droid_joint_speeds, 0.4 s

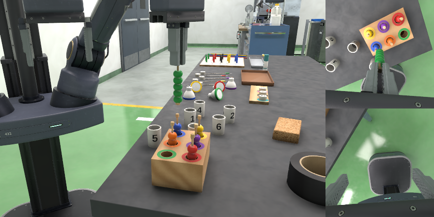R joints -48 41 -9 67 -9 85 43, 439 78 237, 0 0 -100, 0 -100 0, 110. L joints 4 38 11 49 -27 95 21, 579 291 236, -1 0 -100, 31 -95 0, 7. Torso joints 439. Camera 1066 16 324, -85 42 -33, 44 90 -1

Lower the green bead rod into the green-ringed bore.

[0.00, 0.00, 0.00, 0.00, 0.00, 0.00, 0.00, 0.00, -0.22, 0.55, -0.03, -0.61, -0.05, 0.08, 0.05, 1.00, 0.000]
